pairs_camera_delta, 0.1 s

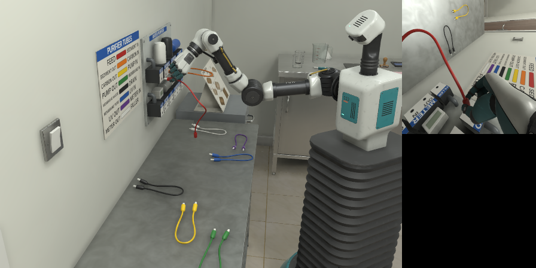R -124 -240 1746, -68 48 55, -19 61 -77, 2, tips 16 34 123, 16 58 124, 7 45 63, -10 43 56, -22 42 51. Base. Camera 1668, 0 -92 -40

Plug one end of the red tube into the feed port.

position x=+0 y=+0 z=+0 rotation rx=+0.0 ry=+0.0 rz=-0.1 grip=-2 thumb thumb_x=+5 thumb_y=+33 thumb_z=-15 index index_x=+7 index_y=-33 index_z=-19 ring ring_x=+0 ring_y=+0 ring_z=+0 little little_x=+1 little_y=+0 little_z=+0 | base forward=+0 left=+0 turn_left=+0.0
